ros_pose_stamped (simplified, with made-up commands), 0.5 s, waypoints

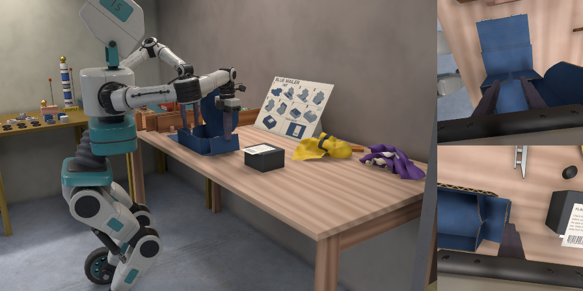R 494 -234 90, 0 -1 -100, 22 -98 1, 0. L 413 72 83, 3 -9 -100, 98 22 1, 51. Base. Camera -41 -1755 536, 30 91 -29, 95 -31 -2
right_pose: {position: {x: 0.4945, y: -0.2345, z: 0.0902}, orientation: {x: 0.994, y: 0.109, z: 0.001, w: 0.003}}
right_gripper: {position: 0.0000}
left_pose: {position: {x: 0.4129, y: 0.0720, z: 0.0829}, orientation: {x: 0.624, y: 0.780, z: -0.024, w: 0.039}}
left_gripper: {position: 0.0514}
base: {forward: 0.0000, left: 0.0000, turn_left: 0.000}

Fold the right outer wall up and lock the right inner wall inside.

right_pose: {position: {x: 0.4825, y: -0.1696, z: 0.1158}, orientation: {x: 0.994, y: 0.109, z: 0.000, w: 0.000}}
right_gripper: {position: 0.0366}
left_pose: {position: {x: 0.4138, y: 0.0697, z: 0.0728}, orientation: {x: 0.626, y: 0.779, z: -0.026, w: 0.035}}
left_gripper: {position: 0.0518}
